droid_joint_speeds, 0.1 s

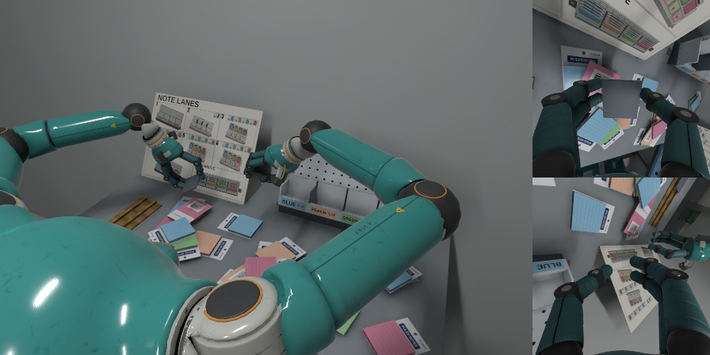R joints 97 56 -74 92 115 -46 -62, 551 1 186, 17 70 -69, -41 69 60, 24, tips 0 -21 146, 12 20 147, -12 20 147. L joints 72 73 -52 101 -85 65 -31, 544 216 121, 28 -41 -87, 23 -85 47, 50, tips 0 34 146, 12 -33 146, -12 -33 146. Torso joints 464. Base. Camera -161 -363 690, 76 36 -54, 43 -90 -1

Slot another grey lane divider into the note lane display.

[-0.06, -0.16, 0.04, -0.03, -0.07, 0.17, 0.04, 0.81, 0.000, 0.000, 0.000, 0.000, 0.000, 0.000, 0.000, 0.000, 0.000, -0.08, -0.32, 0.10, 0.19, -0.36, -0.70, 0.92, 0.72, 0.000, 0.000, 0.000, 0.000, 0.000, 0.000, 0.000, 0.000, 0.000, 0.000, 0.000, 0.000, 0.00]
